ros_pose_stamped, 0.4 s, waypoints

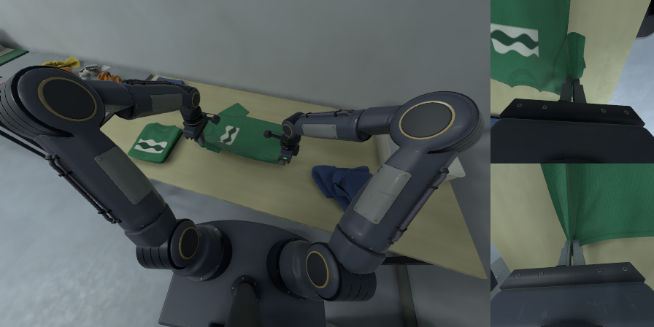R 457 -98 72, 2 0 -100, 99 -15 1, 4. L 464 258 138, 2 0 -100, -99 15 -2, 3. Base. Head 8 58. Camera 42 10 687, 52 7 -85, 14 -99 0
right_pose: {position: {x: 0.4570, y: -0.0978, z: 0.0721}, orientation: {x: 0.760, y: 0.650, z: 0.006, w: 0.004}}
right_gripper: {position: 0.0039}
left_pose: {position: {x: 0.4644, y: 0.2584, z: 0.1378}, orientation: {x: -0.651, y: 0.759, z: -0.005, w: 0.006}}
left_gripper: {position: 0.0033}
base: {forward: 0.0000, left: 0.0000, turn_left: 0.000}
head: {pan: 0.141, tilt: 1.011}

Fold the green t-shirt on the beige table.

right_pose: {position: {x: 0.4408, y: -0.0946, z: 0.1215}, orientation: {x: 0.759, y: 0.651, z: 0.020, w: 0.023}}
right_gripper: {position: 0.0016}
left_pose: {position: {x: 0.4601, y: 0.2585, z: 0.2009}, orientation: {x: -0.651, y: 0.758, z: -0.024, w: 0.020}}
left_gripper: {position: 0.0000}
